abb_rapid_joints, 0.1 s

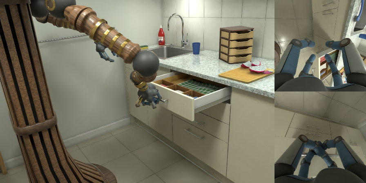R joints 59 58 -130 109 12 -53 23, 600 -145 770, 52 17 -84, 34 86 39, 0, tips 0 3 132, -1 6 151, -13 4 151, 4 -9 153. L joints 82 84 -117 136 31 -61 -63, 580 358 1019, 57 0 -82, 58 71 41, 57, tips 0 39 179, 38 0 179, 0 -39 179, -38 0 179. Torso joints 455. Base. Camera -214 -1323 1413, 47 81 -35, 84 -53 -8
T_ROB_R: MoveAbsJ [59.4,58.4,-129.5,109.3,11.6,-52.7,22.6], vmax, fine, tool0;
T_ROB_R: g_MoveTo 0.0;
T_ROB_R: Set_thumb [0.0,2.8,131.5];
T_ROB_R: Set_index [-0.9,6.0,151.4];
T_ROB_R: Set_middle [-13.0,4.4,151.4];
T_ROB_R: Set_ring [3.7,-9.1,153.3];
T_ROB_L: MoveAbsJ [82.2,84.3,-117.3,136.4,31.4,-60.9,-63.0], vmax, fine, tool0;
T_ROB_L: g_MoveTo 57.5;
T_ROB_L: Set_thumb [0.0,38.5,178.6];
T_ROB_L: Set_index [38.1,0.1,178.8];
T_ROB_L: Set_middle [0.0,-38.5,178.7];
T_ROB_L: Set_ring [-37.8,0.2,179.0];
Set_torso [454.6];
Set_base [0.0,0.0,0.0];

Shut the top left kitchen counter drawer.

T_ROB_R: MoveAbsJ [57.3,58.8,-127.4,106.6,14.2,-51.6,21.7], vmax, fine, tool0;
T_ROB_R: g_MoveTo 15.6;
T_ROB_R: Set_thumb [0.0,-9.7,157.4];
T_ROB_R: Set_index [17.1,-3.0,27.4];
T_ROB_R: Set_middle [-17.0,36.4,23.4];
T_ROB_R: Set_ring [-12.3,-5.2,24.2];
T_ROB_L: g_MoveTo 57.4;
T_ROB_L: Set_thumb [0.0,38.6,178.6];
T_ROB_L: Set_index [37.7,0.1,178.8];
T_ROB_L: Set_middle [0.0,-38.6,178.7];
Set_base [-0.2,0.1,0.0];
